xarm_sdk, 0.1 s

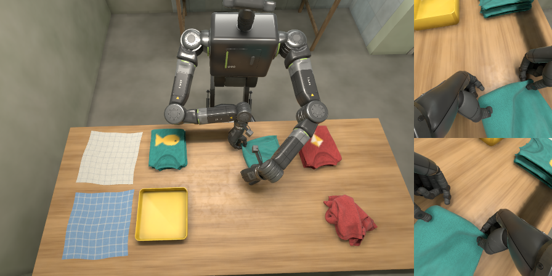R 387 36 18, 14 54 -83, 36 -81 -46, 0, tips 16 37 123, 16 56 124, 6 45 62, -10 43 56, -22 42 51. L 511 69 40, -48 29 -83, -31 83 47, 27, tips 15 -17 124, 15 -76 125, 6 -43 74, -10 -40 66, -21 -39 59. Base. Camera 836 -125 1074, -42 -2 -91, -3 100 -1
right.set_servo_cartesian([387.5, 35.6, 17.6, -150.9, -17.7, 14.4])
right.set_gripper_position(0)
right.move_thumb(15.7, 37.1, 122.7)
right.move_index(16.4, 56.3, 123.8)
right.move_middle(6.4, 44.5, 62.3)
right.move_ring(-10.0, 43.2, 55.9)
right.move_little(-21.9, 42.0, 50.7)
left.set_servo_cartesian([511.1, 69.0, 39.9, 150.6, -17.6, -149.6])
left.set_gripper_position(243)
left.move_thumb(15.1, -17.5, 124.2)
left.move_index(15.2, -76.4, 125.5)
left.move_middle(6.4, -43.4, 74.3)
left.move_ring(-9.9, -40.2, 65.9)
left.move_little(-21.0, -38.9, 59.3)
base.move(0.0, 0.0, 0.0)

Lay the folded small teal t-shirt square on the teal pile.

right.set_servo_cartesian([387.5, 35.6, 17.1, -151.0, -17.6, 14.4])
right.set_gripper_position(1)
right.move_thumb(15.7, 43.1, 120.7)
right.move_index(17.3, 50.0, 121.7)
right.move_middle(6.3, 44.4, 63.2)
right.move_ring(-10.2, 43.5, 55.7)
right.move_little(-21.4, 41.7, 50.9)
left.set_servo_cartesian([510.4, 71.5, 30.9, 150.7, -17.6, -149.6])
left.move_thumb(15.1, -17.2, 124.2)
left.move_index(15.3, -75.9, 125.5)
left.move_middle(6.4, -43.3, 74.3)
left.move_ring(-9.9, -40.2, 66.5)
left.move_little(-20.7, -38.9, 59.3)
